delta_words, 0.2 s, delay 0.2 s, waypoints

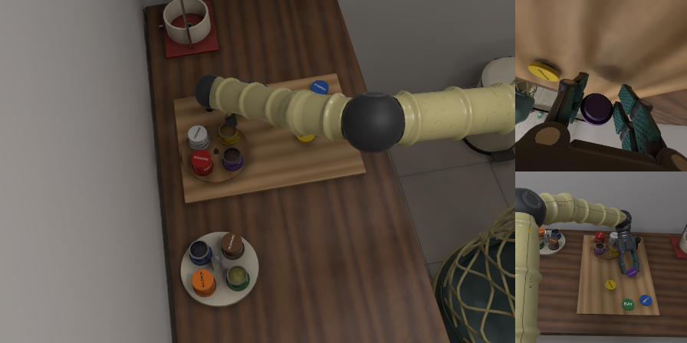R -17 1288 947, 66 69 30, -41 -1 91, 49. Base. Camera 1341, -4 87 50, 100 5 0

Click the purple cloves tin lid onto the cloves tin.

R away 2 close 6 B501500500
